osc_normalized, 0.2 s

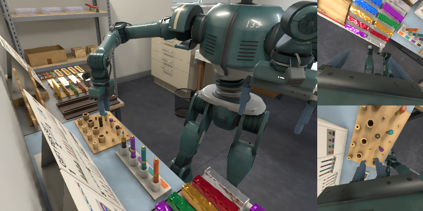R 396 -371 910, 0 0 -100, -95 -31 0, 28. L 371 200 1101, 0 0 -100, 0 -100 0, 110. Base. Camera 837 224 1355, -70 -51 -51, -60 80 2

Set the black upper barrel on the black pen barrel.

[-0.044, -0.143, -0.059, 0.002, 0.000, 0.652, 0.49, 0.000, 0.000, 0.000, 0.000, 0.000, 0.000, -1.00, 0.000, 0.000, 0.000]
